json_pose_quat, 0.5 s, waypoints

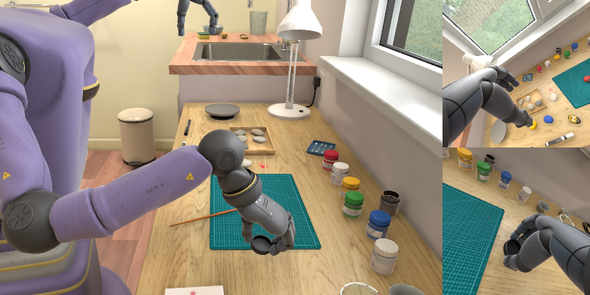R 559 -499 52, -7 20 -98, 87 -47 -16, 32, tips 17 15 105, 26 62 106, 7 62 106. L 524 -28 362, 3 -8 -100, -100 6 -4, 63, tips 17 -3 107, 26 -82 107, 7 -82 107. Camera 364 -975 471, 22 88 -42, 97 -23 1
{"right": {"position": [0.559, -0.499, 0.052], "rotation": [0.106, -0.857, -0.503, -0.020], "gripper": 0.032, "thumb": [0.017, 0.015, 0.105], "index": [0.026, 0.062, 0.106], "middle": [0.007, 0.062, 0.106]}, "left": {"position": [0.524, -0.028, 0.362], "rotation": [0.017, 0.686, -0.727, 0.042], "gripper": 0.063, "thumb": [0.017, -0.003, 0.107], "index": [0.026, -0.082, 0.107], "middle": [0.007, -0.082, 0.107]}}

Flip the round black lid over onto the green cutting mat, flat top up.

{"right": {"position": [0.563, -0.439, 0.082], "rotation": [0.283, -0.837, -0.464, -0.058], "gripper": 0.017, "thumb": [0.017, 0.022, 0.105], "index": [0.026, 0.057, 0.105], "middle": [0.007, 0.060, 0.106]}, "left": {"position": [0.530, -0.045, 0.342], "rotation": [0.048, 0.644, -0.754, 0.123], "gripper": 0.056, "thumb": [0.017, -0.004, 0.106], "index": [0.026, -0.078, 0.106], "middle": [0.007, -0.079, 0.106]}}
